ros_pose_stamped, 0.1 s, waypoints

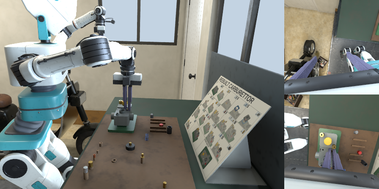R 435 -141 101, 0 0 -100, 96 -29 0, 7. L 336 414 318, 0 0 -100, 0 -100 0, 128. Base. Camera 293 -1062 455, 21 93 -29, 98 -22 2
right_pose: {position: {x: 0.4345, y: -0.1412, z: 0.1014}, orientation: {x: -0.803, y: -0.596, z: 0.001, w: 0.001}}
right_gripper: {position: 0.0069}
left_pose: {position: {x: 0.3365, y: 0.4136, z: 0.3176}, orientation: {x: 1.000, y: 0.000, z: 0.000, w: 0.000}}
left_gripper: {position: 0.1280}
base: {forward: 0.0000, left: 0.0000, turn_left: 0.000}

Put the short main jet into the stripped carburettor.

right_pose: {position: {x: 0.4346, y: -0.1411, z: 0.1024}, orientation: {x: -0.803, y: -0.596, z: 0.001, w: 0.001}}
right_gripper: {position: 0.0130}
left_pose: {position: {x: 0.3365, y: 0.4134, z: 0.3178}, orientation: {x: 1.000, y: 0.000, z: 0.000, w: 0.000}}
